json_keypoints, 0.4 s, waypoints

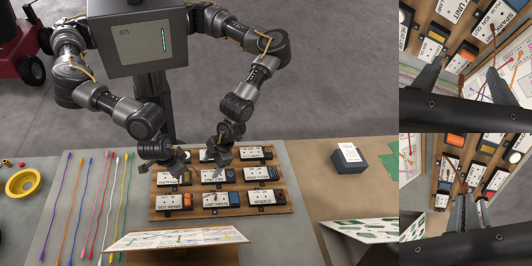R 609 34 305, -11 35 -93, -95 -30 0, 2. L 584 144 226, 4 -31 -95, 99 13 0, 70. Base. Camera 1019 -27 1032, -59 17 -79, 27 96 0
{"right": {"points": [622.9, -8.4, 416.7, 620.1, 37.4, 305.2, 598.8, 30.7, 305.2]}, "left": {"points": [578.8, 181.8, 339.6, 628.7, 150.4, 225.8, 539.7, 138.6, 225.5]}, "base": [0.0, 0.0, 0.000]}

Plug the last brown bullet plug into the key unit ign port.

{"right": {"points": [623.1, -9.5, 416.7, 619.4, 36.1, 305.3, 599.8, 29.9, 305.3]}, "left": {"points": [579.4, 179.7, 339.2, 629.2, 148.3, 225.5, 540.2, 136.5, 225.2]}, "base": [0.1, 0.0, 0.000]}
